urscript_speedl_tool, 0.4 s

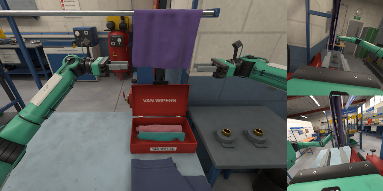R 229 179 540, -100 -1 -1, -1 0 100, 30. L -77 170 539, 100 -2 1, 1 1 -100, 30. Base. Head 0 30. Camera 605, 0 51 86, 100 0 0

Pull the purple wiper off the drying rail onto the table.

speedl(in_tool([-0.004, 0.006, 0.042, 0.00, 0.01, -0.01]), a=5) # right
rq_move(186) # right
speedl(in_tool([-0.005, 0.003, 0.040, 0.00, -0.02, 0.00]), a=5) # left
rq_move(186) # left
set_base([0.000, 0.000, 0.000])
set_head([0.00, 0.00])
